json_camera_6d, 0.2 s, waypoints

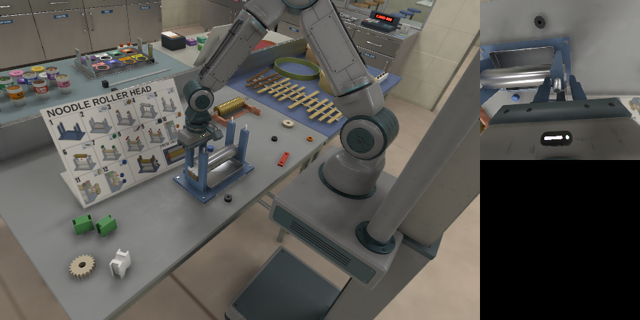R -138 0 921, -12 77 63, -65 42 -64, 37. Base. Camera 717, 12 -77 -63
{"arm": {"position": [-0.138, 0.000, 0.921], "rotation": [0.751, 0.482, -0.451, -0.649, 0.417, -0.637], "gripper": 0.037}, "base": [0.000, 0.000, 0.000]}

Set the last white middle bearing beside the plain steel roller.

{"arm": {"position": [-0.137, -0.013, 0.912], "rotation": [0.752, 0.481, -0.451, -0.649, 0.418, -0.636], "gripper": 0.037}, "base": [0.000, 0.000, 0.000]}
